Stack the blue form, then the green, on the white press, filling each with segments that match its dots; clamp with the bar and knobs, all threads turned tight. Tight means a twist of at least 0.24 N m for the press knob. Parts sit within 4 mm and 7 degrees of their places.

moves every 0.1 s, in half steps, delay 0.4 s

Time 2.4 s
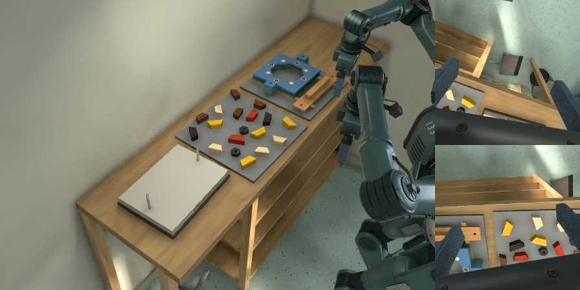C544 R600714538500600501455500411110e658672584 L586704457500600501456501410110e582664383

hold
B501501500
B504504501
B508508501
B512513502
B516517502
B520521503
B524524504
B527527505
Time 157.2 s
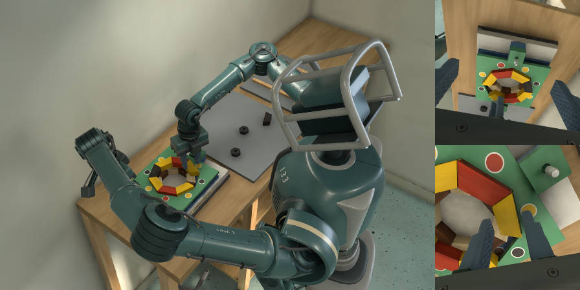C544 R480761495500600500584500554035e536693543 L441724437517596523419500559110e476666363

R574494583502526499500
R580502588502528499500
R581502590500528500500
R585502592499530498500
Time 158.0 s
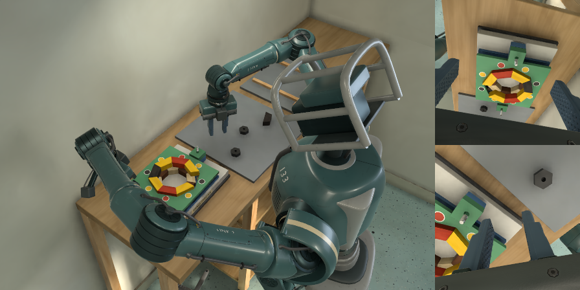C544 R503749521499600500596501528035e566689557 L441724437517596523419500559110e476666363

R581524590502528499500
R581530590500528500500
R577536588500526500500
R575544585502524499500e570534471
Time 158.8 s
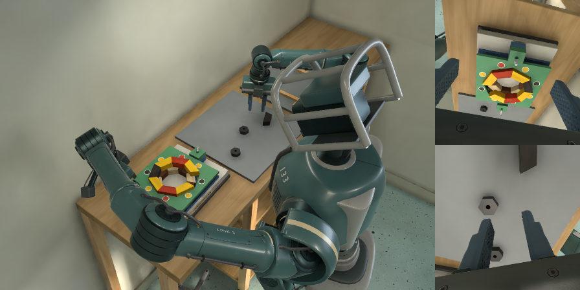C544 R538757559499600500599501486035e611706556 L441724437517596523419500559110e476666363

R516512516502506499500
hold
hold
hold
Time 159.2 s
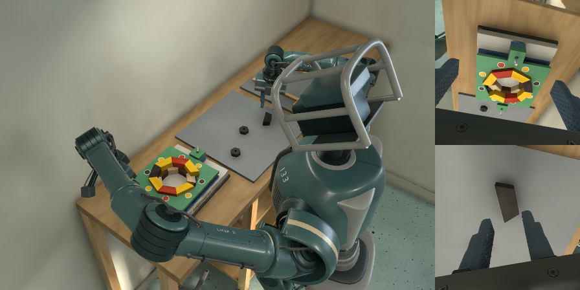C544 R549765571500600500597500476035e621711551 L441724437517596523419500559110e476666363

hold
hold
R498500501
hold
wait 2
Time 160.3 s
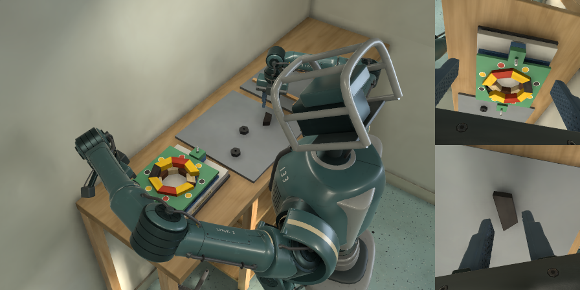C544 R550766573500600500596500474035e622712551 L441724437517596523419500559110e476666363

R499536498
R500518500
R500508500500500500465
hold
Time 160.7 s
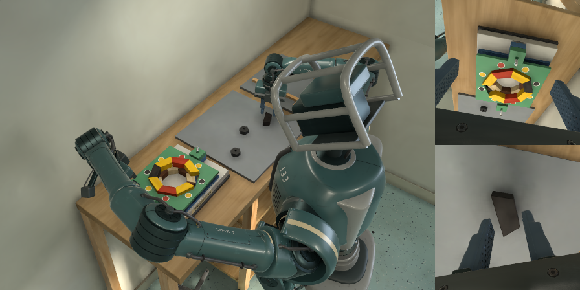C544 R549774571500600500597500475035e621711551 L441724437517596523419500559110e476666363

hold
hold
hold
hold
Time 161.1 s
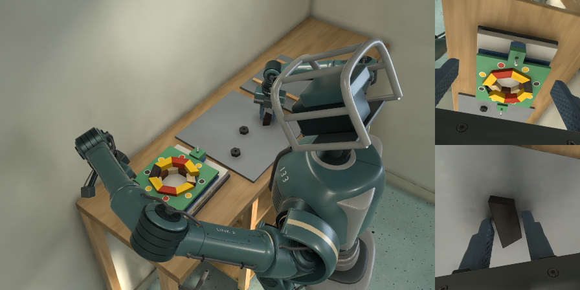C544 R549779571500600500597500475032e620710552 L441724437517596523419500559110e476666363

hold
hold
R501500502
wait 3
R500488500
R499472498
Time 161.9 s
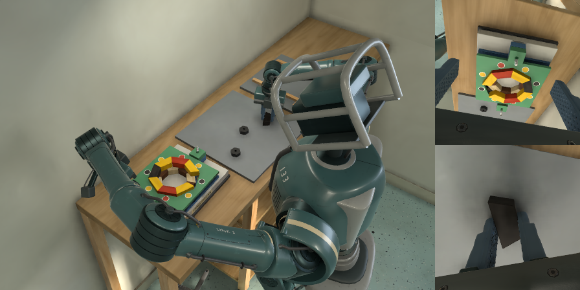C544 R549780571500600500597500475025e620710552 L441724437517596523419500559110e476666363

R497448495500496500500
R493428490500490500500
R480424475500474500500e489502505
R468432457500456500500
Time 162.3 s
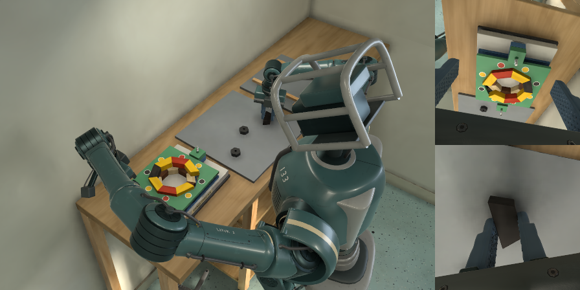C544 R549778571500600500597500475025e620710552 L441724437517596523419500559110e476666363

R455442441500438500500
R447450430499426498500
R445458426499422498500
R444464425500420500500
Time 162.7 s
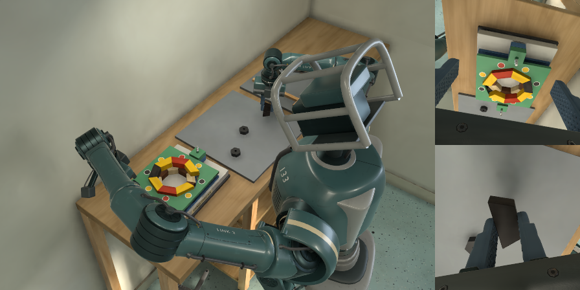C544 R546764567500600500599500488025e620710552 L441724437517596523419500559110e476666363

R445470426498422501500
R443474427498420501500
R444482429500422500500e429460512
R446488428500420500500
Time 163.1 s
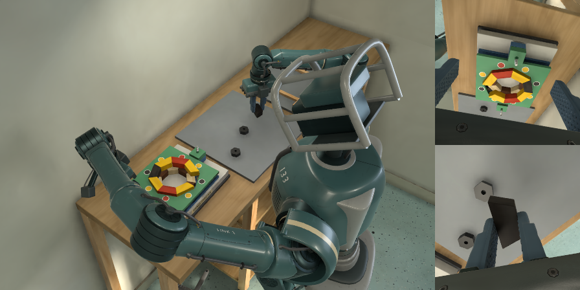C544 R535753553500600500592499540025e611706556 L441724437517596523419500559110e476666363

R447492430498422501500
R447496430498422501500
R445498431498422501500
R447500432498422501500e417472489
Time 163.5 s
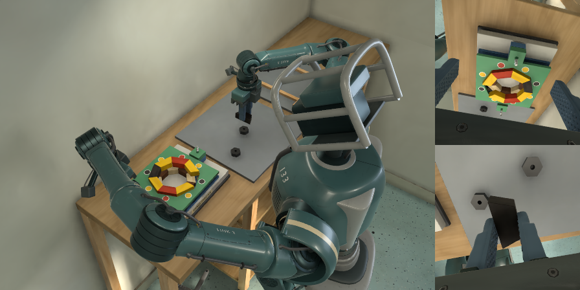C544 R523749537500600501554499584025e596699560 L441724437517596523419500559110e476666363

R448500431498420501500
R448500431499420503500
R447500430498420501500
R445500431500422500500
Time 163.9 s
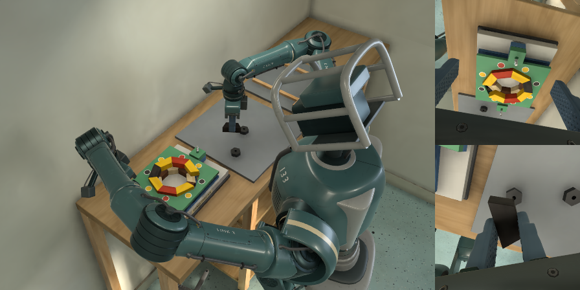C544 R512748522500600500499500600025e579692560 L441724437517596523419500559110e476666363

R446504428500420500500e415490464
R444510425498422501500e416494458
R443520423498428501500
R444530429499438503500
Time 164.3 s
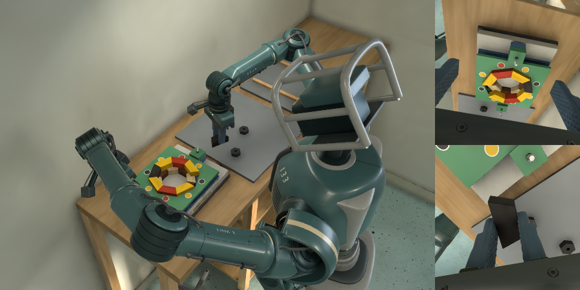C544 R501748508500600500444500583025e561688555 L441724437517596523419500559110e476666363

R454532439499452503500
R464528454498466501500
R478524471500480500500
R489520488500490500500
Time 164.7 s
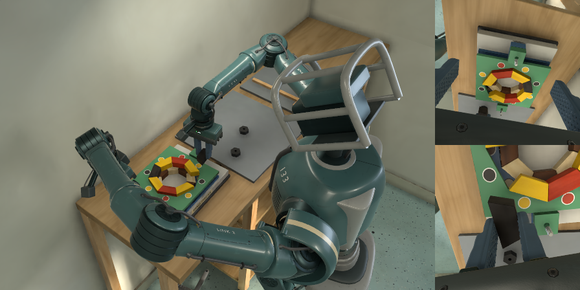C544 R489751492501600500409501542025e542688546 L441724437517596523419500559110e476666363

R498512497
hold
hold
hold
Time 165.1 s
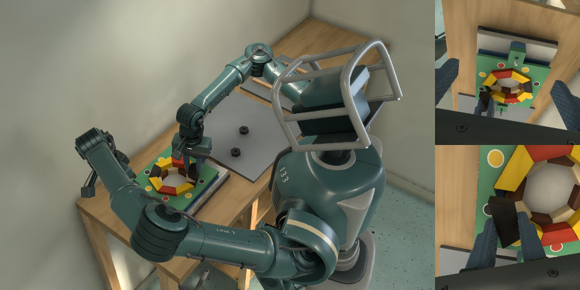C544 R482757483501600500402500520025e531691539 L441724437517596523419500559110e476666363

R503510501500502500500
R503520501500504500500
R501522502
R498518501
R496512501
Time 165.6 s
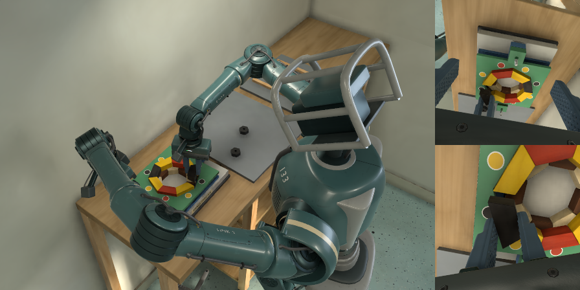C544 R482758483500600500402500520025e531692538 L441724437517596523419500559110e476666363

R496510501
R497510499
R500512500
R500514500
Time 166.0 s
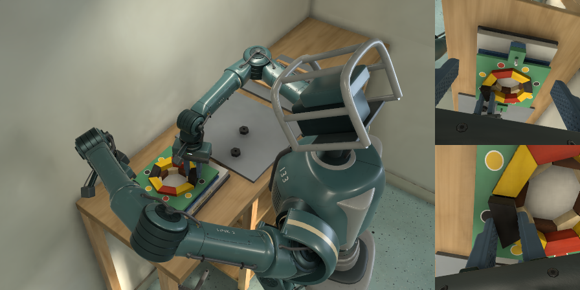C544 R482762483500600500402500521025e531694539 L441724437517596523419500559110e476666363

R500514500
R500510500
hold
hold
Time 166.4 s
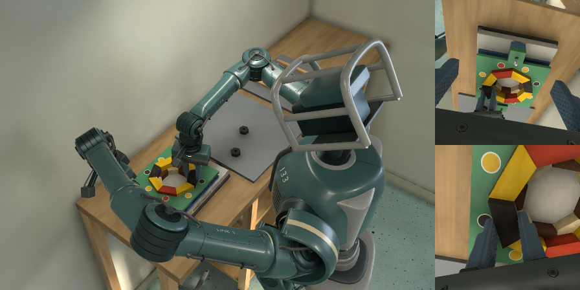C544 R481764483500600500402500521025e530695538 L441724437517596523419500559110e476666363

hold
R500500500500500500510
hold
hold
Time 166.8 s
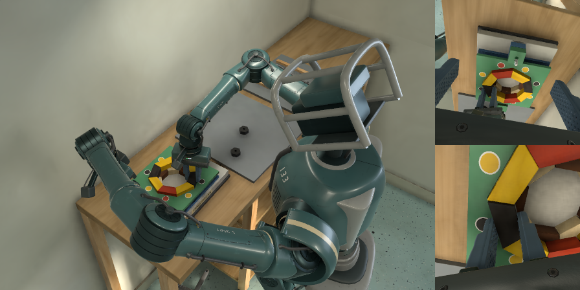C544 R482766483500600500402500521025e530696538 L441724437517596523419500559110e476666363

hold
R500492500
R500480500
R503456501e509470503
R505432504
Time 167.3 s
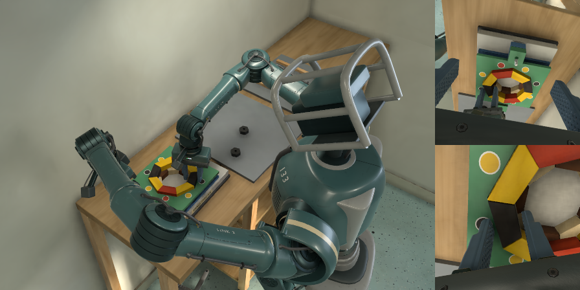C544 R482766483500600500402500521035e530696538 L441724437517596523419500559110e476666363

R516424516500502500511
R531434535500504500500
R554458558500506500500
R573482579500508500500
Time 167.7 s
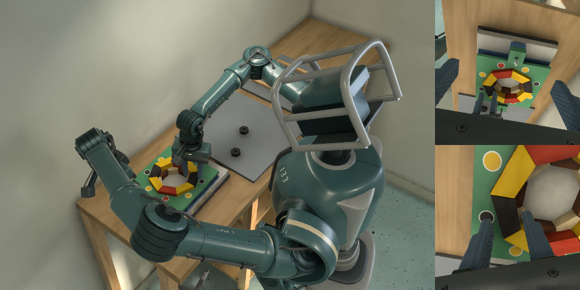C544 R482760483500600500402500521035e531694538 L441724437517596523419500559110e476666363

R584498591500510500500
R586504594502510499500
R588504597502510499500e628518549
R589504594502510499500e634518537
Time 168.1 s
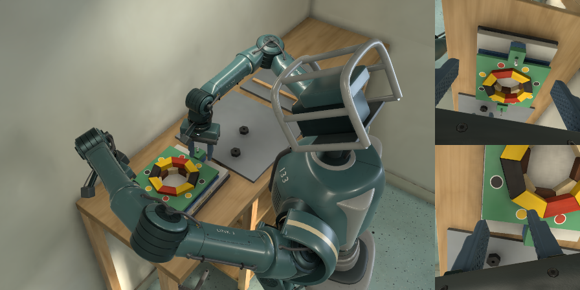C544 R490748492500600500403500524046e540688544 L441724437517596523419500559110e476666363

R590504596499510498500
R590502596501510497500
R588502597502510499500
R587500596502510499500
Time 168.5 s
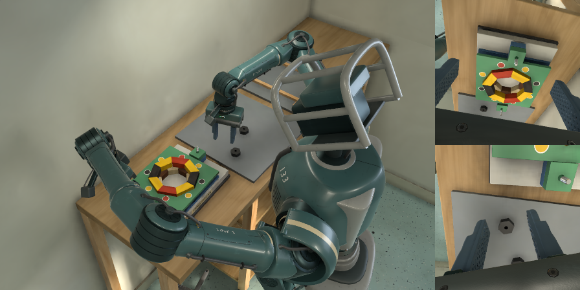C544 R509749512499600500405499532046e565691557 L441724437517596523419500559110e476666363

R588500597502510499500
R588500597502510499500
R588502597502510499500
R589500599502512499500e584540457
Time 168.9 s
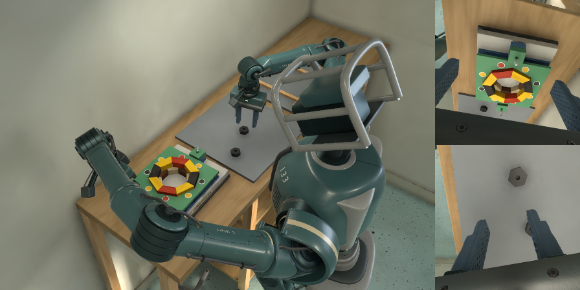C544 R527749532500600500408500539046e594699560 L441724437517596523419500559110e476666363

R588500597502512499500e568540458
R588500597501510497500e555524463
R589500599501510497500e551496465
R589500599502510499500e546474468
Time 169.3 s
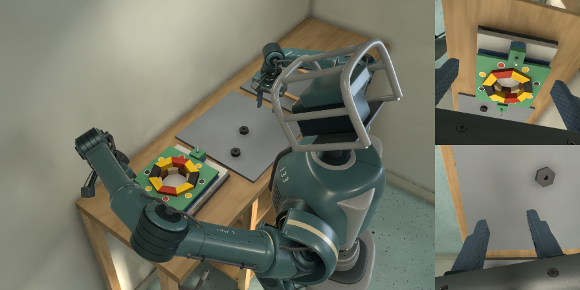C544 R546749552500600500411500545046e618708553 L441724437517596523419500559110e476666363

R588500597502510499500
R589498599502510499500e524480481
R587500598502510499500e510480493
R585504597502510499500e500488500
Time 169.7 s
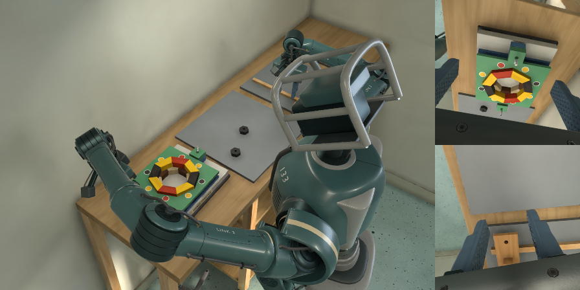C544 R565749572500600500415500552046e631713545 L441724437517596523419500559110e476666363

R583516593502510499500
R575530585503508501500
R564542573
R553544563502504499500
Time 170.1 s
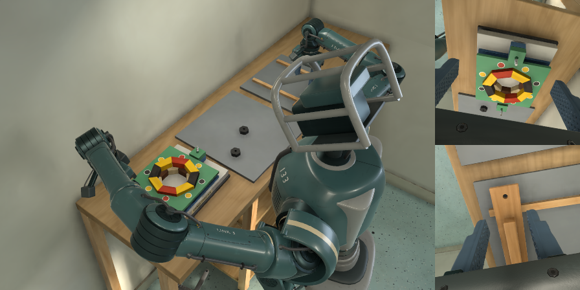C544 R584749592500600500419501559046e636708541 L441724437517596523419500559110e476666363

R537540547
R519530528
R507518510
hold
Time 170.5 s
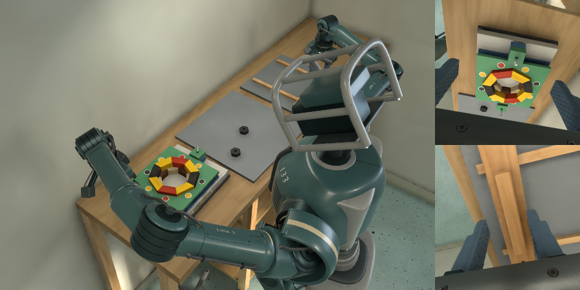C544 R599756609500600500422500562046e635707542 L441724437517596523419500559110e476666363

R498502501
hold
hold
R500500500
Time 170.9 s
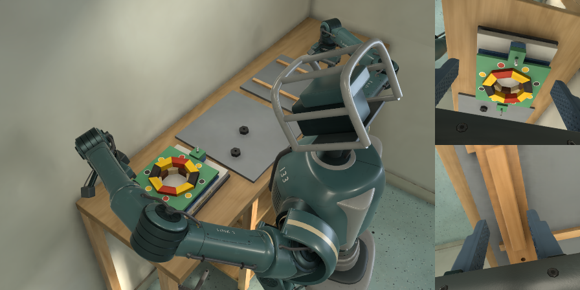C544 R603761613500600500422500563046e632707544 L441724437517596523419500559110e476666363

R500502500
R500514500
R500528500e498510501
R498542501
R498552501
R500548500
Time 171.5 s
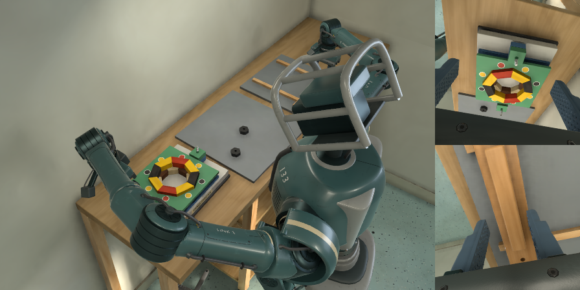C544 R603761614500600500422500563046e632707544 L441724437517596523419500559110e476666363

R500536500
R498520501
R500510500500500500460
R500504500500500500460
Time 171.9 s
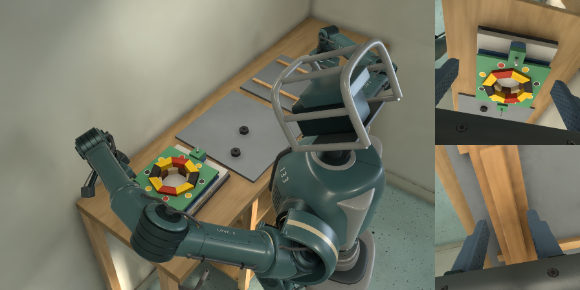C544 R603770614501600500422500563046e632708545 L441724437517596523419500559110e476666363

R500500500500500500460
hold
hold
hold
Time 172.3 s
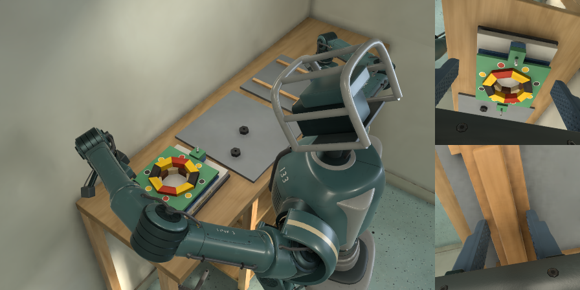C544 R603775614501600500422500563040e631708545 L441724437517596523419500559110e476666363

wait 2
R500486500
R499470498
R499444498
R497420495e505500497
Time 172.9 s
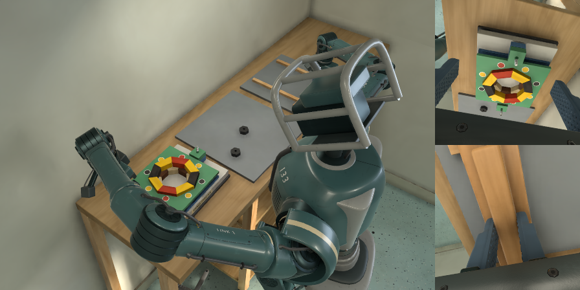C544 R603775614501600500422500563023e631708545 L441724437517596523419500559110e476666363

R483414482
R465422466
R444444446499498498500
R425466430
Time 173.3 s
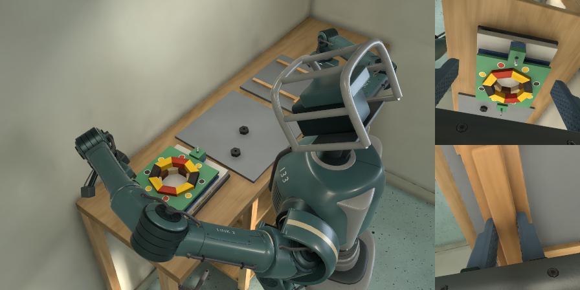C544 R603769614500600500422500563023e632708545 L441724437517596523419500559110e476666363

R415482422498498501500e507508493
R414488421498498501500
R412490417
R412492417498498501500
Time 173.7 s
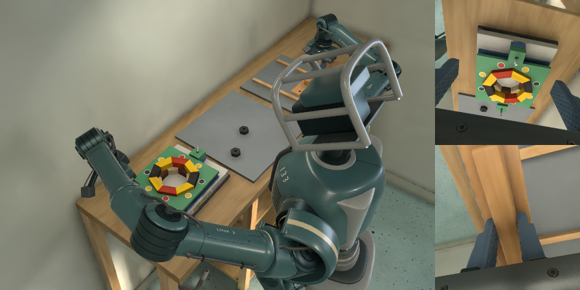C544 R596753607501600501422500563023e634707543 L441724437517596523419500559110e476666363

R413494419498498501500e480502516
R411494420e468504524
R411496420498498501500
R414496421
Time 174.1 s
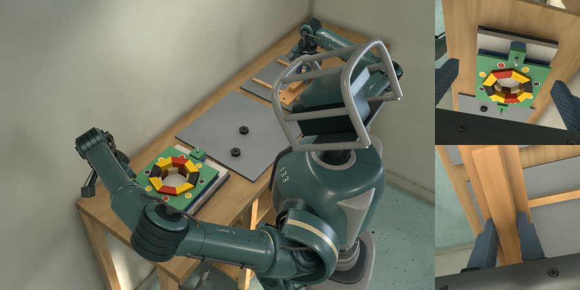C544 R578750590501600501421501562023e634707542 L441724437517596523419500559110e476666363

R415498418498498501500
R413498419
R413500419500498500500
R413498419500498500500
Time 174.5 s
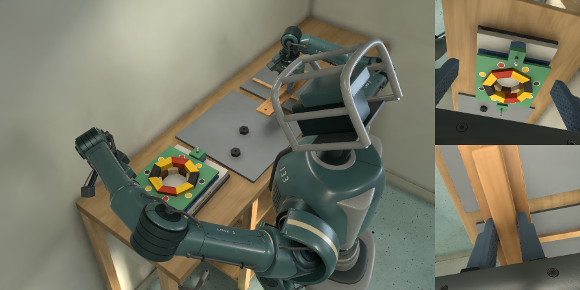C544 R560749573501600500421500561023e628707547 L441724437517596523419500559110e476666363

R413498419
R414498421498498501500
R414500421
R414500421498498501500e390488512
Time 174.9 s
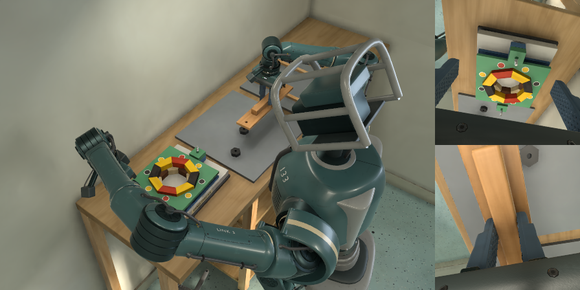C544 R542749556501600500420500560023e615705554 L441724437517596523419500559110e476666363

R414498421e390484505
R416498419500498500500e383486495
R416500419500498500500e384492487
R413500419e385488477
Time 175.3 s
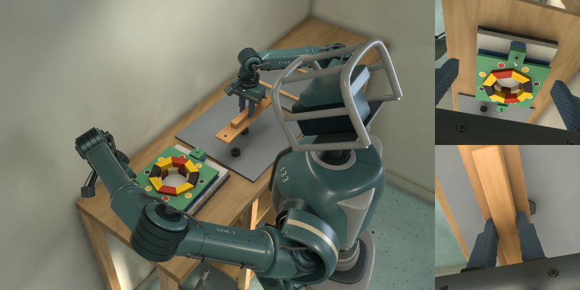C544 R523749539501600500419500559023e594703560 L441724437517596523419500559110e476666363

R414498421498498501500e388492467
R413496419e389494457
R414498421501498502500e397496452
R415500422501498502500e404492444
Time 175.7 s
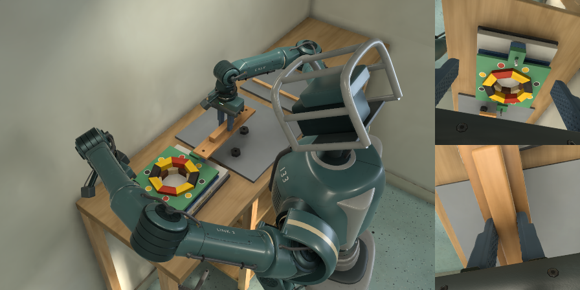C544 R505749522501600500419501558023e569701559 L441724437517596523419500559110e476666363

R419500424
R424500428498498501500
R434500439
R446502452
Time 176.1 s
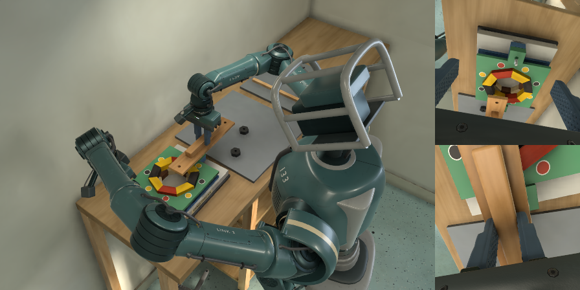C544 R487749505501600500418501557023e546699551 L441724437517596523419500559110e476666363

R465506470
R487510487
R496508498
hold
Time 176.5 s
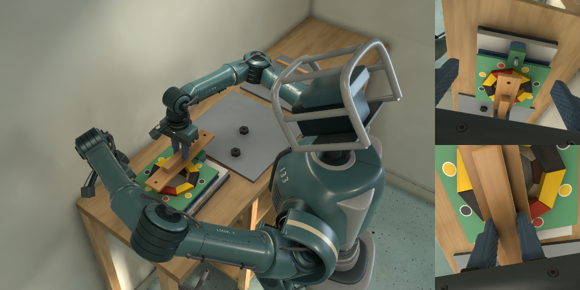C544 R471749490501600500417501556023e529698538 L441724437517596523419500559110e476666363

R500498500
hold
hold
R501506502500502500500
